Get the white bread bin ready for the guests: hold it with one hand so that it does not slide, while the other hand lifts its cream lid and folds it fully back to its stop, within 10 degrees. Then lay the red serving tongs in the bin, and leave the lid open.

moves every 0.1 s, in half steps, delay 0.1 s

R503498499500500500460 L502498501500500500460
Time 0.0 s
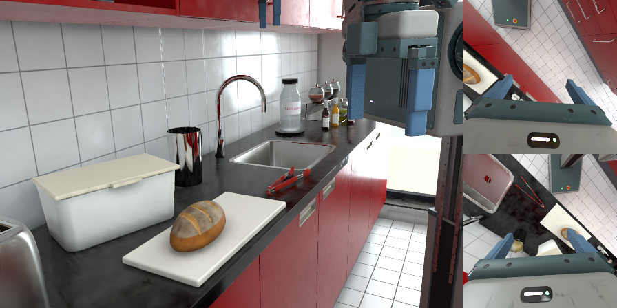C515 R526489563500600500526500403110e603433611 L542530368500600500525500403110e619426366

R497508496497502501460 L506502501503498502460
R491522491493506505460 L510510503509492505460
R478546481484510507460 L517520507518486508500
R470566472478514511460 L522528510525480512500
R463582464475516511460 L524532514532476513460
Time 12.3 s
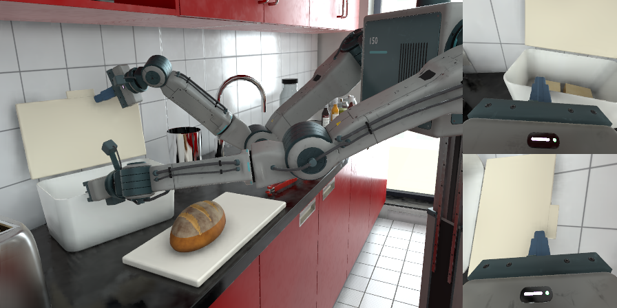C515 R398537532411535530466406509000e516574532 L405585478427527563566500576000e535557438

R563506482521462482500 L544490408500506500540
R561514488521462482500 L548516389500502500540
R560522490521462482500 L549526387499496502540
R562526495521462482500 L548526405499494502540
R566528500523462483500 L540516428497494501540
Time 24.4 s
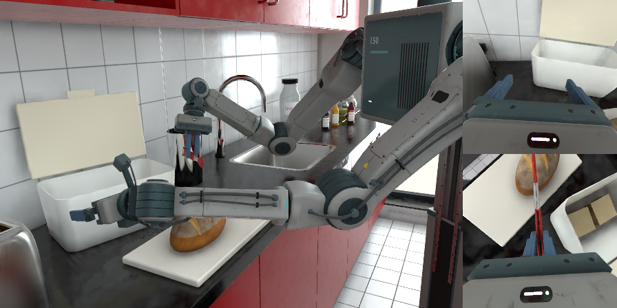C515 R462585537493590457406479471012e539583586 L419587449427528562565500576110e549578426

R424474460498546495500
R426474461498544495500
R425478463499544493500
R426480464499544493500
R427482462500546491500
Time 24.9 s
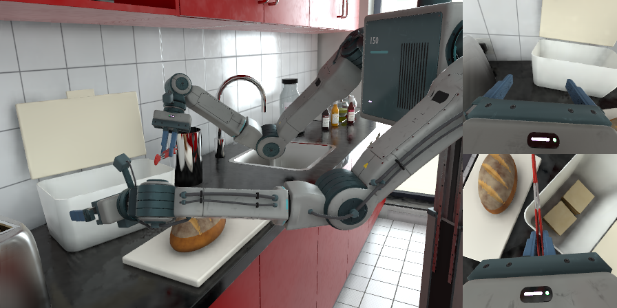C515 R445580529483590460401484506012e527581569 L419587449427528562565500576110e549578427

R429484463501546489500
R432486462503544490500
R432488462504544489500
R434490461504544489500
R436490462504544489500
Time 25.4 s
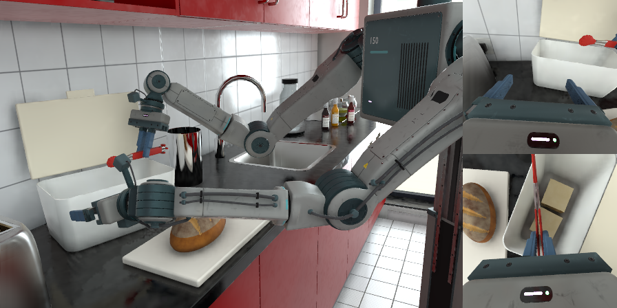C515 R427578520478592468409493542012e517575552 L419587449427528562565500576110e549578427

R438492463506544490500
R438492463506544490500
R442494464506542490500
R453494469505536491500
R467496477504528493500
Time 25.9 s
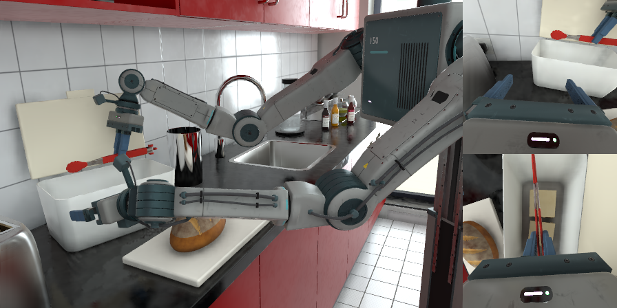C515 R413577512479595479428499569012e507562538 L419587449427528562565500576110e549578427

R482496488502516497500
hold
hold
hold
hold
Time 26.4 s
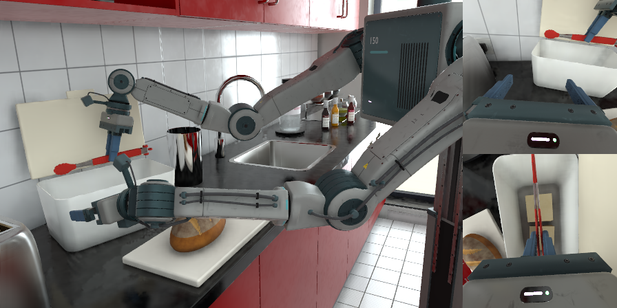C515 R409577510479596482435500576012e504556533 L419587449427528563565500576110e549578427

R504532500
R504566500
R504596500500502500500
R504598500499502502500
R504600500
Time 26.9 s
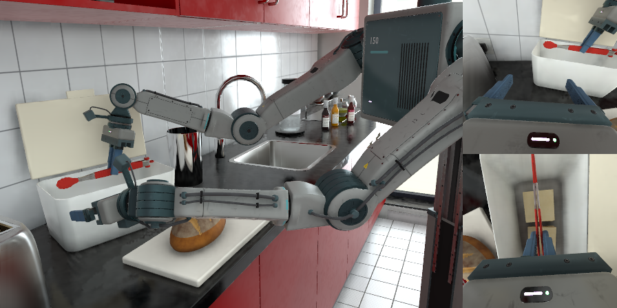C515 R409589510480596482435500576012e506560534 L419587449427528563565500576110e549578427

R504598500
R504586500
R504574500
R503554499
R504540497
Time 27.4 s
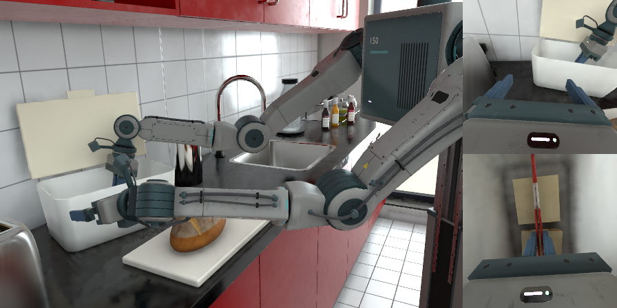C515 R409608510479596482435500576012e510566534 L419587449427528562565500576110e549578427

R505520498
hold
R504498500
hold
hold
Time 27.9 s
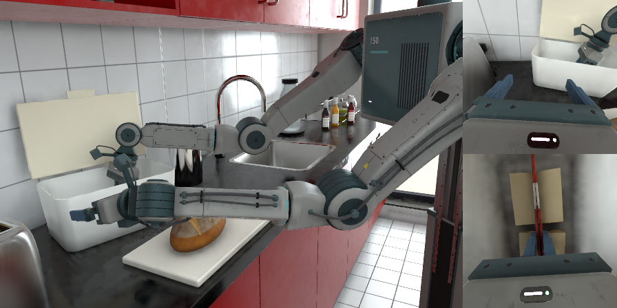C515 R409614510478596482435500576012e511567534 L419587449427528563565500576110e549578427

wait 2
R504498500500500500540
R504498500500500500540
R503498499501500498540
R503496499501500498540
R503496499503500499540
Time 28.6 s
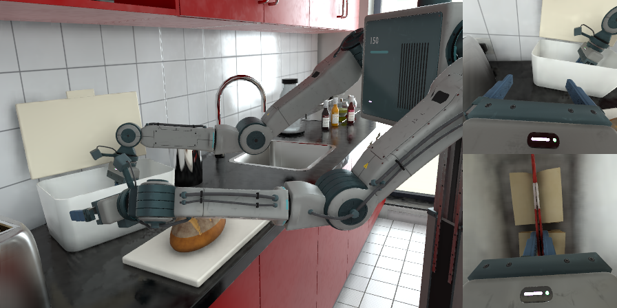C515 R409614510479596482435500576018e511567534 L419587449427528563565500576110e549578427

R504496497502500501523
hold
hold
R504496500
hold
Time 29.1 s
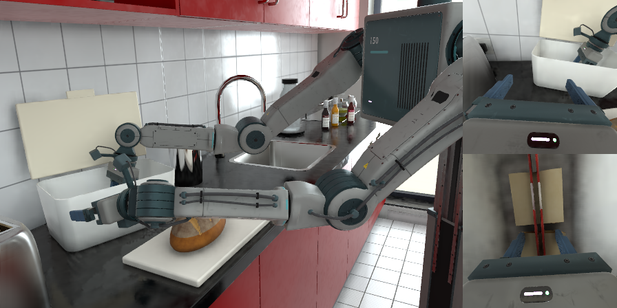C515 R409614510479596482435500576062e511567534 L419587449427528563565500576110e549578427

R503494499
R503476499
R503452499
R503420499
R503398499
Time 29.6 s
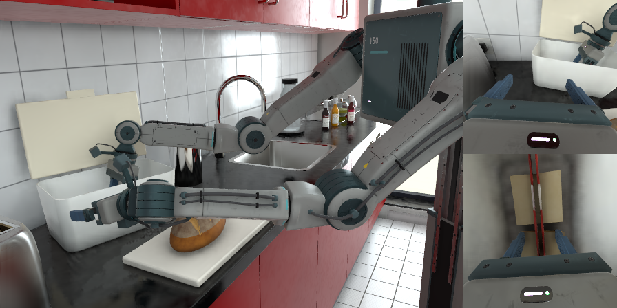C515 R409611510479596482435500576062e511567534 L419587449427528563565500576110e549578427

R503382499
R504378497500500500540
R507380488498500499540
R508388473498500499540
R515404444500500500540
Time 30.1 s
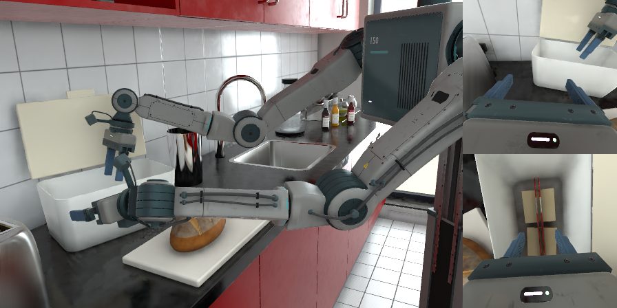C515 R409587509478596482435500576062e507561534 L419587449427528563565500576110e549578427

R520420419501500498534
R524430403
R523436401
R520448415
R515458435
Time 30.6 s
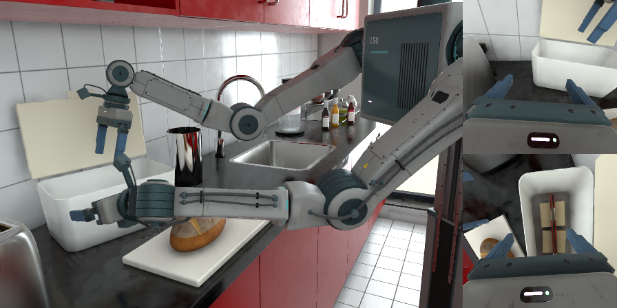C515 R413570493479596482435500576110e505554522 L419587449427528563565500576110e549578427

R510474465
R507486483
R504496497
hold
hold
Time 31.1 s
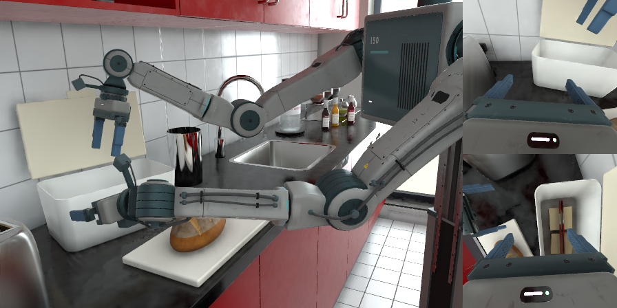C515 R414564484479596482435500576110e505551516 L419587449427528563565500576110e549578427

hold
hold
hold
hold
hold
